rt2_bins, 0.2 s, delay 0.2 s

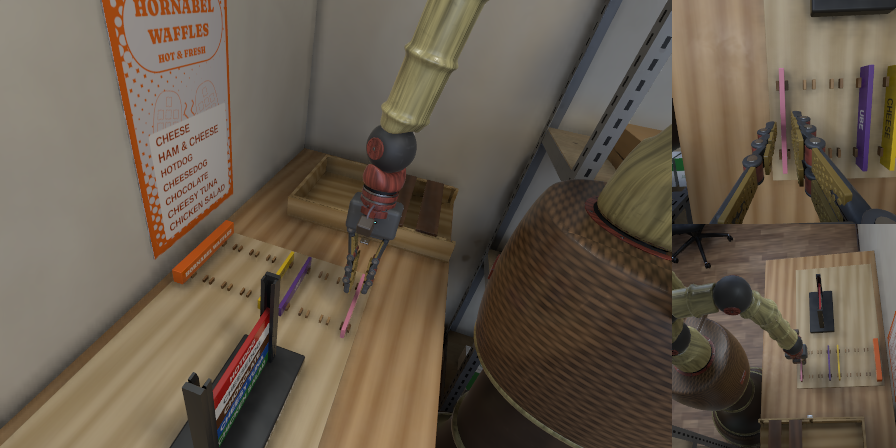R 412 163 79, -4 12 -99, 96 30 0, 19. Camera 210 656 574, 40 -72 -57, -82 -56 13

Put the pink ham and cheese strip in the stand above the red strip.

0 128 128 128 128 128 128 218
